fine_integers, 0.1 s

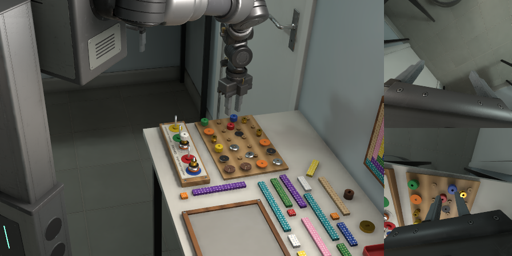R 586 -274 66, -1 0 -100, 91 -42 -1, 32. L 633 173 170, 0 0 -100, 0 100 0, 110. Camera -801 -832 1010, 73 37 -57, 48 -88 3
58592,-27423,6607,-26393,-16933,125,3187,63320,17258,17013,2,-31414,-4,11000

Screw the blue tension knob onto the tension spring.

59837,-27496,6388,-26233,-17306,14,3187,63278,17229,17044,31,-31414,-3,11000
